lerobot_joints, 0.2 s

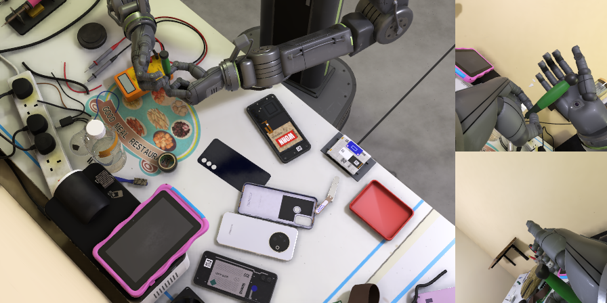R joints 18 37 -44 118 40 -5 88, 457 14 338, 0 100 9, 100 -1 9, 0, tips 54 81 67, 20 68 89, 4 71 93, -11 66 89, -27 58 76. L joints -6 13 -26 115 55 -19 46, 444 -29 252, 17 -99 0, -99 -17 1, 0, tips 15 -28 90, 16 -45 92, 5 -38 52, -8 -36 47, -18 -35 42. Torso joints 805. Base. Camera 904 445 1380, -32 -23 -92, -53 85 -3
{"right_j1.pos": 17.8, "right_j2.pos": 36.9, "right_j3.pos": -44.4, "right_j4.pos": 118.4, "right_j5.pos": 40.5, "right_j6.pos": -4.7, "right_j7.pos": 87.8, "right_grip.pos": 0, "right_thumb_x.pos": 54.0, "right_thumb_y.pos": 80.6, "right_thumb_z.pos": 67.1, "right_index_x.pos": 19.5, "right_index_y.pos": 68.1, "right_index_z.pos": 88.5, "right_middle_x.pos": 4.1, "right_middle_y.pos": 70.7, "right_middle_z.pos": 93.3, "right_ring_x.pos": -10.9, "right_ring_y.pos": 65.9, "right_ring_z.pos": 88.7, "right_little_x.pos": -26.8, "right_little_y.pos": 57.6, "right_little_z.pos": 76.5, "left_j1.pos": -6.1, "left_j2.pos": 13.4, "left_j3.pos": -26.2, "left_j4.pos": 114.9, "left_j5.pos": 55.3, "left_j6.pos": -18.5, "left_j7.pos": 46.0, "left_grip.pos": 0, "left_thumb_x.pos": 15.2, "left_thumb_y.pos": -28.5, "left_thumb_z.pos": 90.4, "left_index_x.pos": 15.6, "left_index_y.pos": -45.3, "left_index_z.pos": 92.1, "left_middle_x.pos": 5.2, "left_middle_y.pos": -37.6, "left_middle_z.pos": 52.3, "left_ring_x.pos": -8.1, "left_ring_y.pos": -35.9, "left_ring_z.pos": 46.9, "left_little_x.pos": -18.5, "left_little_y.pos": -34.9, "left_little_z.pos": 42.4, "t1.pos": 804.9, "forward.pos": 0.0, "left.pos": 0.0, "turn_left.pos": 0.0}

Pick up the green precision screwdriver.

{"right_j1.pos": 14.2, "right_j2.pos": 35.8, "right_j3.pos": -43.6, "right_j4.pos": 119.9, "right_j5.pos": 38.7, "right_j6.pos": -5.0, "right_j7.pos": 86.4, "right_grip.pos": 0, "right_thumb_x.pos": 54.1, "right_thumb_y.pos": 80.6, "right_thumb_z.pos": 67.1, "right_index_x.pos": 19.6, "right_index_y.pos": 68.0, "right_index_z.pos": 88.5, "right_middle_x.pos": 4.1, "right_middle_y.pos": 71.0, "right_middle_z.pos": 92.9, "right_ring_x.pos": -11.6, "right_ring_y.pos": 66.0, "right_ring_z.pos": 89.0, "right_little_x.pos": -27.0, "right_little_y.pos": 57.6, "right_little_z.pos": 76.2, "left_j1.pos": -6.1, "left_j2.pos": 13.4, "left_j3.pos": -26.2, "left_j4.pos": 114.9, "left_j5.pos": 55.3, "left_j6.pos": -18.5, "left_j7.pos": 46.0, "left_grip.pos": 0, "left_thumb_x.pos": 17.2, "left_thumb_y.pos": -40.1, "left_thumb_z.pos": 84.8, "left_index_x.pos": 17.8, "left_index_y.pos": -35.8, "left_index_z.pos": 86.5, "left_middle_x.pos": 5.2, "left_middle_y.pos": -37.6, "left_middle_z.pos": 52.2, "left_ring_x.pos": -8.2, "left_ring_y.pos": -36.0, "left_ring_z.pos": 46.8, "left_little_x.pos": -18.3, "left_little_y.pos": -34.9, "left_little_z.pos": 42.3, "t1.pos": 804.9, "forward.pos": 0.0, "left.pos": -0.1, "turn_left.pos": 0.0}
